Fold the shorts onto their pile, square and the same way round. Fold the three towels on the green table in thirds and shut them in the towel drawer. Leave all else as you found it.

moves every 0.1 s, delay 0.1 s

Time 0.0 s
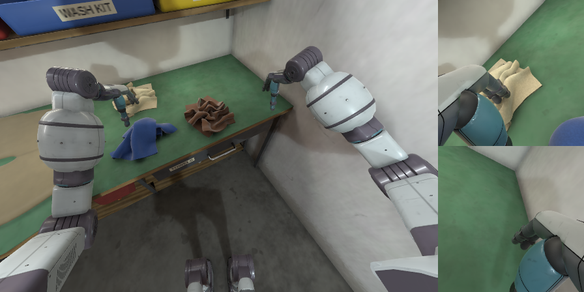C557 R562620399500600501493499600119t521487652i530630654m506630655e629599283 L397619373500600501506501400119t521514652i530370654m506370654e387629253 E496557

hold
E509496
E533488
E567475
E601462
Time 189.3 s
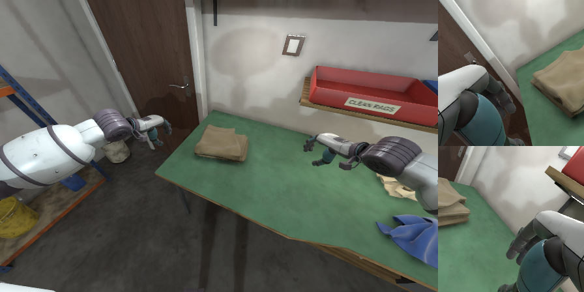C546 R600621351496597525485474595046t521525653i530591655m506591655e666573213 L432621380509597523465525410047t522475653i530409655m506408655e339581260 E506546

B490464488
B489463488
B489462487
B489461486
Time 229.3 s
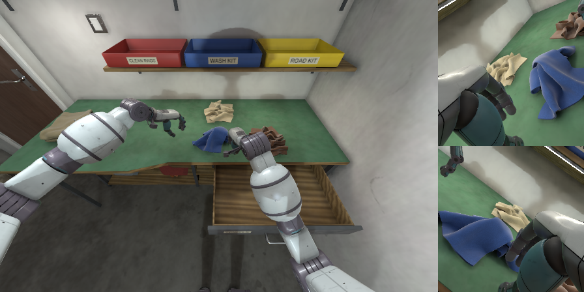C548 R516641371496597525483475595037t521529653i530586655m506587655e574654247 L442637396509599510437514424039t521472653i530413654m506412655e359596276 E500549

R476506510495502499500t500505500m500495500e495493524
R475508511495502500500t500505499i500495499m500498499e493493524
R476511510495502500500t500501500i500499500m500499500e499492524
R480511511496502499500t500501500e504489525
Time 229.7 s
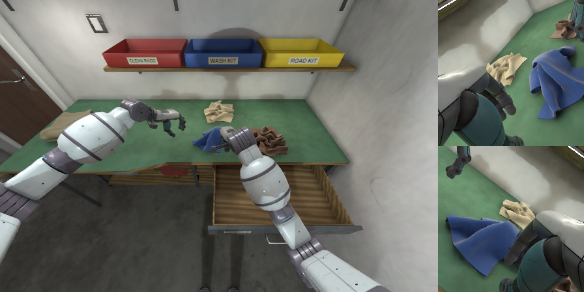C548 R506645375497598518486482597025t522535653i530580655m506581654e572651257 L442638396509599510437514424039t521472653i530413654m506412655e359596276 E500549

R482512511496502500500e503488524
R484514510495502500500e497491519
R485514510495501500500e497492518
R487514509496501500500e502491518
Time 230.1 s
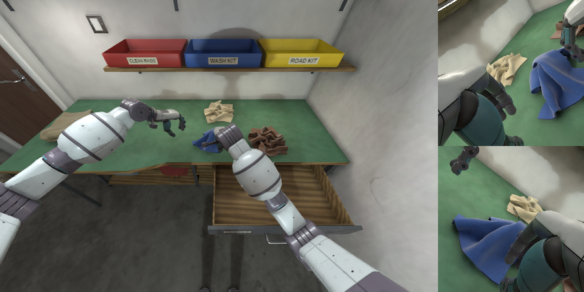C548 R498650380499599511489489599025t522535653i530580655m506581655e572647267 L442637396509599510437514424039t521472653i530413654m506412655e359596276 E500549

R491514508496502500500e501493514
R495512506
R496509504498501500500
R498505502499500500500
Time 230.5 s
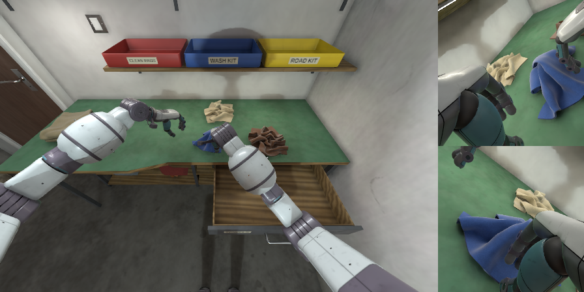C548 R495656382499600507491493599025t522535653i530580655m506581655e572644273 L442637396509599510437514424039t521472653i530413654m506412655e359596276 E500549

hold
hold
hold
R501503500
R501506500
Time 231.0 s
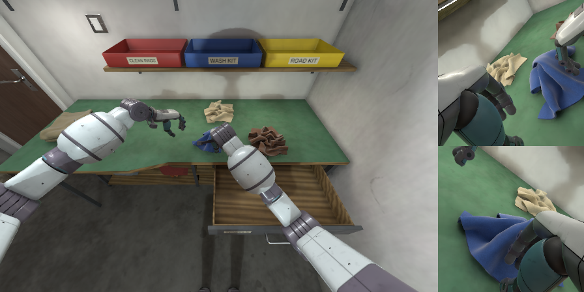C548 R495656383499600506491494599025t522535653i530580655m506581655e571644273 L442637396509599510437514424039t521472653i530413654m506412655e359596276 E500549

R500508499
R500507499
hold
hold
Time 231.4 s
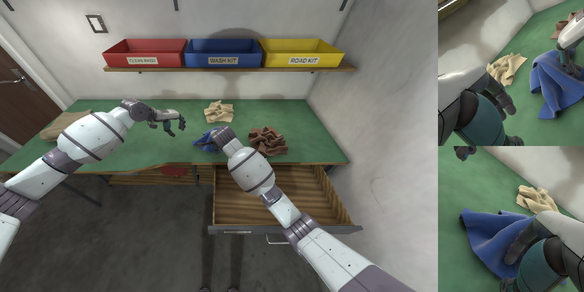C548 R495659382499600506491494599025t522535653i530580655m506581655e571644272 L442637396509599510437514424039t521472653i530413654m506412655e359596276 E500549

hold
R500501500
R500502500
R500502500
R500502500
